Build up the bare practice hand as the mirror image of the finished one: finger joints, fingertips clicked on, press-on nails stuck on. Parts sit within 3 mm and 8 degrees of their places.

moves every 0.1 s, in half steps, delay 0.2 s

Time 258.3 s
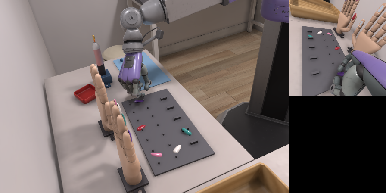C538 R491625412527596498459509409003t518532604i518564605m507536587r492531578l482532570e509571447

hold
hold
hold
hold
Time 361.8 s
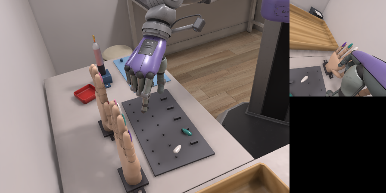C538 R499594367498600492452492413043t515505621i515590621m506536587r492532578l481533570e531547412

R516514488508532475500
R516514488509532477500
R514516488511534479500
R514516490511534481500
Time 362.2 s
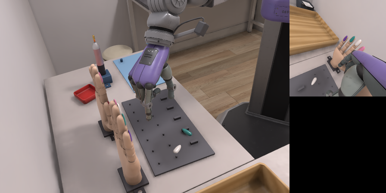C538 R503598364515599496434507425043t515505621i515590621m506536587r492532578l481533570e531547405

R516516488509536483500
R516514490508536485500
R516514490510538485500
R516516488512538488500
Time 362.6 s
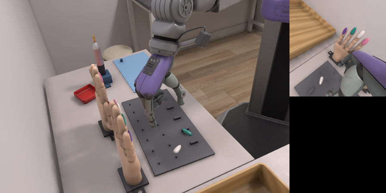C538 R506601362527596498419521445043t515505621i515590621m506536587r492532578l481533570e532548398

R516516488512538490500
R516516490509538491500
R515516492509540495500
R516516490510540498500
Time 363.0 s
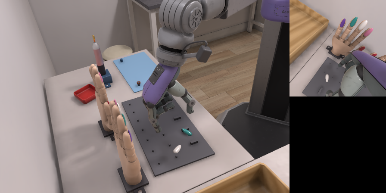C538 R510605359534594497410532470043t515505621i515590621m506536587r492532578l481533570e535549391

R518516491510540498500
R515516492510538500500
R515516492510538503500
R516516490509540505500
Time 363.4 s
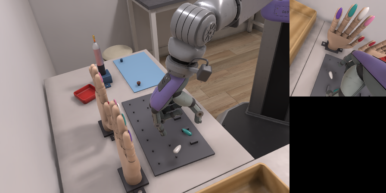C538 R513608357535593493406535499043t515505621i515590621m506536587r492532578l481533570e538551383

R518516491509540505500
R517518492509540507500
R517518492509538509500
R515518492508538511500
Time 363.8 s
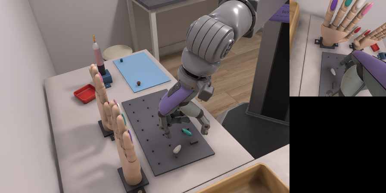C538 R516612355529595490409531527043t515505621i515590621m506536587r492532578l481533570e543554376

R513516494506534513500
R509514495506528511500
R506508499503518507500
hold
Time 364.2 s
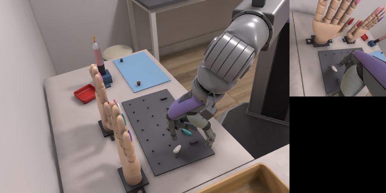C538 R518616353519598489417522551043t515505621i515590621m506536587r492532578l481533570e549559368

hold
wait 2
R500500502502504502500
R502504500503508505500
hold
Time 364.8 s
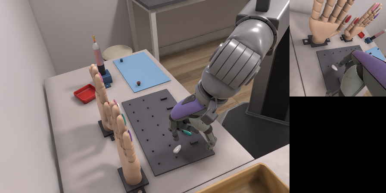C538 R519617353516598489419519556043t515505621i515590621m506536587r492532578l481533570e550560366

hold
hold
R499508504498502500500
R499518504
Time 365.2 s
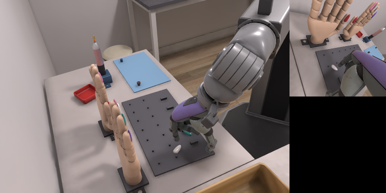C538 R519618353514599490421517559043t515505621i515590621m506536587r492532578l481533570e551561365

R499524504
R499524504
R500520502
R500514502
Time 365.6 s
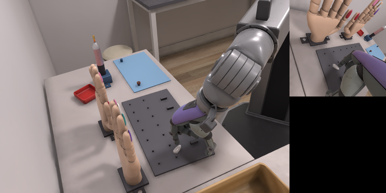C538 R519622353514598489422517560043t515505621i515590621m506536587r492532578l481533570e551564365

R500506502
R502502502
R506502503
R510500503
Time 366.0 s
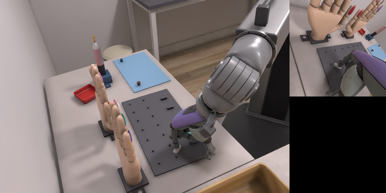C538 R519624353514598489421517559043t515505621i515590621m506536587r492532578l481533570e550567365

R516500504
R519500507
R517500507
R514500504
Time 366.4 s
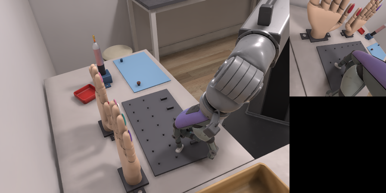C538 R521625353514599489421517559043t515505621i515590621m506536587r492532578l481533570e552567366

hold
hold
hold
R499490504498500502500t500501498i500498498
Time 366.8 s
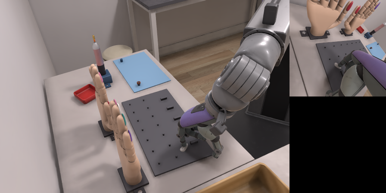C538 R523625354514599489421517559043t515505621i515590621m506536587r492532578l481533570e555567366

R497482510495502505500t500505492i500495492
R491486521490502511500t501508487i501492487
R485496530485500518500t501511488i501490486
R483504536482500524500t501511491i501490491
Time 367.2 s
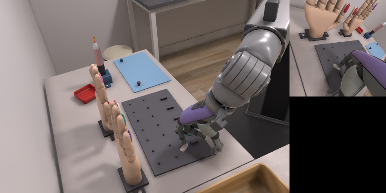C538 R523623355511599487421516560037t515509616i515586617m506536587r492532578l481533570e555566368

R483508534484500524500t501510495i501490496
R486508526487502518500t501510497i501490499
R489506517490500513500t501510498i501490499
R495504509495500507500t501503499i501495499
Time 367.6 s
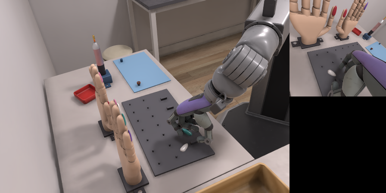C538 R518624361496597477419511558018t517522605i517574606m506536586r492532578l481533570e559569378

Ri501496499
Rt500499500
Rt500502500i500498500
Rt500504500
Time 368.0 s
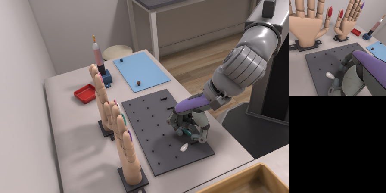C538 R517625362492596473419509558009t518527604i518566605m506536586r492532578l481533570e561571382

Rt500501499i500498499m500500499r500499499l501500500
R497504495t500501500i500499500m500500501r500499500l501500501
R490512486
R487518482t500503499i500497499m500500499r500500498l501500499
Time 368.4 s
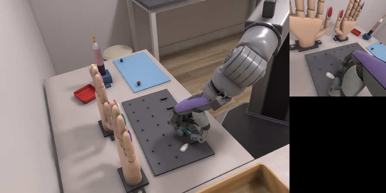C538 R517625362492596473419509558006t517529604i518565604m506536586r492531578l482532570e561571382

R488520486t500501500i500500501m500501500r500500499l500500501
R493520493i500501500
R498516498m500500501l500500501
R500512502
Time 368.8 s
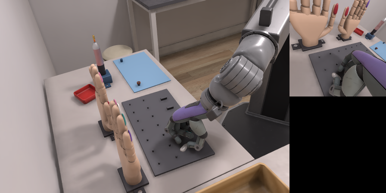C538 R515629359492596474419509558004t517531603i518564605m506536586r492531578l482532570e558574379

R500508502
R500508502
Ri499501502
Rt500503500i500499502
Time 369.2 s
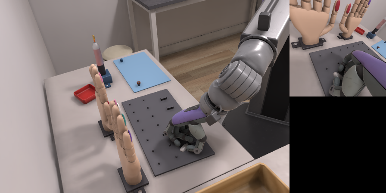C538 R515631359492596474419509558004t517531604i519564603m506536587r492531578l482532571e558576379

R502504500t500505500i500497501
hold
Rt500504500i500497501
Ri500497501
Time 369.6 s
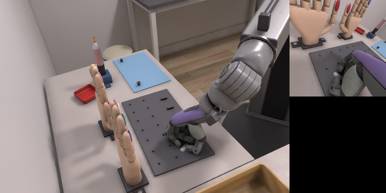C538 R515631359492596474419509558000t517534604i519560603m506536587r492531578l482532571e558576379

Ri500497501
Rt500499500i500501501
Rt500501499i500499500m500500498r500500498l501500499
Rt501504497i501496498m500498496r500499496l502499496
Rt500504498m500498496
Rt500505498i501495498m500498496r500499496l502499496
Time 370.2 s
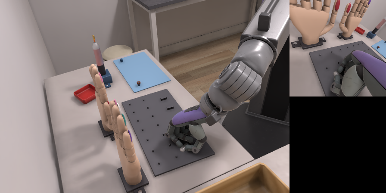C538 R515631359492596473419509558000t518536603i519558603m506536587r492531578l482532570e558577379

Rm500498496r500499496l502499496
Rm500498496r500499496l501499496
Rm500499496r500499496l501499496
Rm500499496r500499496l501500497
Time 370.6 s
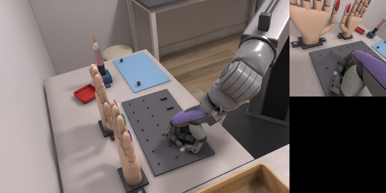C538 R515631359492596473419509558000t518537604i520558603m506534581r492530573l483531565e558576379

Rm500499496r500499496l501500497
Rm500499496r500499496
Rm500499496r500499496l500501498
Rt499503498i500496498r500500496
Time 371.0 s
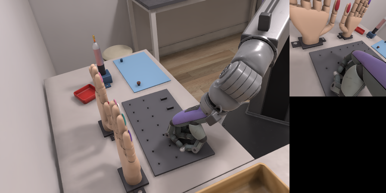C538 R515631359492596473419509558000t518537604i520558603m506532577r492529569l484530560e558576379

Rm500501498
Rt499502499i500496499l500501501
Ri501497499m500501501r499501499l500500502
R500502502t500501499m500501502r499501501l501500503
R500500502m500501503l501500503
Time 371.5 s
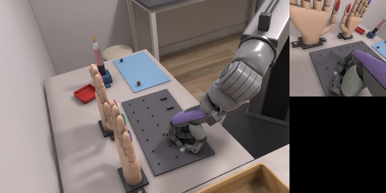C538 R515631359492596473419509558000t518537604i519558603m507532572r492528566l483531558e558576378

Ri500497499m500501503r500501501l501500503
R500498500r500500501l500500503
R500496500m500500502
Rt499501499m500500502
